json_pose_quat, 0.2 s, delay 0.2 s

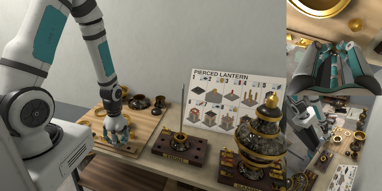R 374 -49 46, 0 0 -100, -61 -79 0, 28, tips 0 -22 147, 21 -7 147, 13 18 147, -13 18 147, -22 -7 147. Base. Camera -187 -435 641, 80 36 -48, 38 -92 -5
{"arm": {"position": [0.374, -0.049, 0.046], "rotation": [0.002, 0.946, -0.325, -0.001], "gripper": 0.028, "thumb": [0.000, -0.022, 0.147], "index": [0.021, -0.007, 0.147], "middle": [0.013, 0.018, 0.147], "ring": [-0.013, 0.018, 0.147], "little": [-0.022, -0.007, 0.147]}, "base": [0.000, 0.000, 0.000]}

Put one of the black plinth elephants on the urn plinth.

{"arm": {"gripper": 0.015, "thumb": [0.000, -0.016, 0.145], "index": [0.014, -0.005, 0.144], "middle": [0.009, 0.012, 0.144], "ring": [-0.009, 0.012, 0.144], "little": [-0.014, -0.005, 0.144]}}
